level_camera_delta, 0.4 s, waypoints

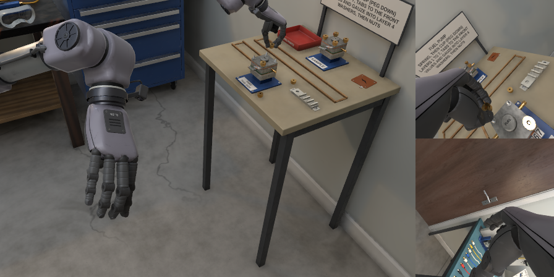R -158 506 438, -36 87 -35, 56 -10 -82, 96, tips 15 -12 123, 26 105 124, 5 106 125, -16 106 122, -40 102 103. L 243 659 1251, 0 100 0, -97 0 -24, 11, tips 14 -33 124, 21 -59 126, 5 -58 125, -12 -43 56, -28 -40 51. Base. Camera 797, 2 66 75, 100 -3 0

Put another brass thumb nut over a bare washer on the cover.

R500500500t500500500 L481501495500432500489t502482494i499510496m500506497r500500500l500501501 B500500500
